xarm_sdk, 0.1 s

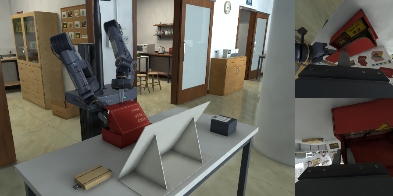R 453 -301 119, 90 -1 -44, 3 100 4, 18. L 416 -180 196, 34 -37 -87, 75 67 0, 0. Base. Camera 1352 -969 538, -66 71 -26, 73 68 1
right.set_servo_cartesian([452.9, -301.0, 118.5, 175.4, 63.6, 174.2])
right.set_gripper_position(137)
left.set_servo_cartesian([416.0, -180.2, 195.6, 179.7, 30.1, 131.6])
left.set_gripper_position(0)
base.move(0.0, 0.0, 0.0)

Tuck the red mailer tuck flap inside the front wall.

right.set_servo_cartesian([451.0, -301.6, 119.9, 175.5, 63.5, 174.2])
left.set_servo_cartesian([416.1, -180.1, 195.1, 179.6, 30.1, 131.7])
base.move(-0.1, 0.1, 0.0)
